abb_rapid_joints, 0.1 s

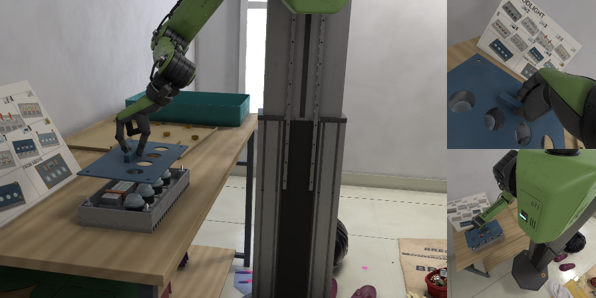R joints -26 39 118 -102 112, 259 -426 137, 0 -1 -100, -12 -99 1, 8, tips 15 33 124, 25 56 125, 7 57 125, -10 38 58. Torso joints 879. Base. Camera 1313 -131 461, -96 -7 -28, -8 100 2
MoveAbsJ [-25.7,39.2,117.7,-101.7,111.6], vmax, fine, tool0;
g_MoveTo 8.3;
Set_thumb [15.4,33.4,124.4];
Set_index [24.6,56.4,125.4];
Set_middle [6.9,57.0,125.5];
Set_ring [-9.9,38.2,58.3];
Set_torso [878.9];
Set_base [0.0,0.0,0.0];

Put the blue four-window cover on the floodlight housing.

MoveAbsJ [-25.7,39.4,118.4,-102.4,111.7], vmax, fine, tool0;
g_MoveTo 0.0;
Set_thumb [18.3,58.9,114.1];
Set_index [21.3,43.2,119.9];
Set_middle [5.6,45.1,119.7];
Set_ring [-9.9,38.1,58.3];
Set_torso [859.9];
